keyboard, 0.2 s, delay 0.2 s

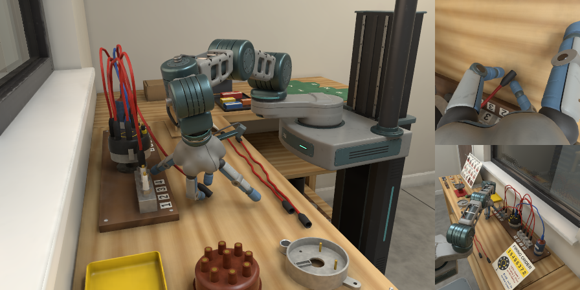R -39 397 763, 5 91 40, -36 39 -85, 24, tips 0 -22 157, 124 0 139, 0 21 157, -124 0 138. Base. Camera 1283, -1 36 93, 100 2 0

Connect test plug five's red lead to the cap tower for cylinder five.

> x24 thumb 0 4 0 middle 0 -2 0
